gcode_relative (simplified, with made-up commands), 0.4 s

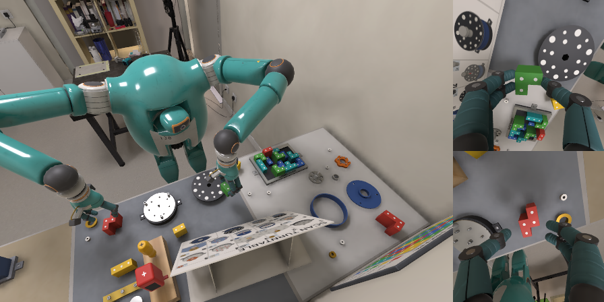R 376 -330 107, 1 -1 -100, -34 -94 1, 56, tips 0 -37 145, 12 36 146, -12 36 146. L 461 107 133, 0 0 -100, -97 -24 0, 39, tips 0 28 146, 12 -28 147, -12 -28 147. Base. Camera 818 -41 787, -60 25 -76, 40 91 -2

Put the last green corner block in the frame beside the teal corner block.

T1 G91 G1 X0.0 Y0.0 Z0.0 A0.0 B0.0 C0.0 S56.7
T2 G91 G1 X-22.3 Y67.2 Z-0.5 A-0.1 B0.0 C32.2 S24.1
